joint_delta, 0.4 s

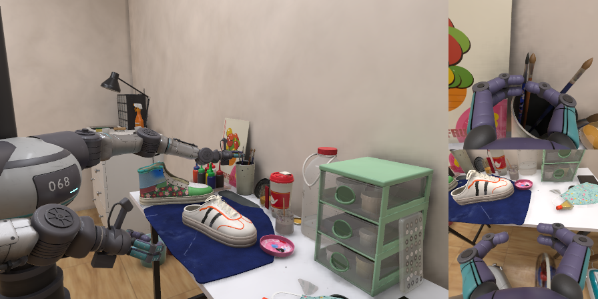R joints 98 55 69 130 28 21 -27, 349 -41 130, 52 74 -42, 82 -57 0, 30, tips 0 -21 84, 8 20 85, -8 20 85. L joints 79 82 77 52 -53 19 71, 372 661 154, 77 64 -4, 64 -77 5, 2, tips 0 8 85, 8 -5 85, -8 -5 85. Torso joints 164. Camera 581 -461 388, -25 95 -18, 97 25 0

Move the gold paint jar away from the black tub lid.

R501500499500501500500500t500500500i500500500m500500500 L500500500500500500500514t500508500i500491500m500492500
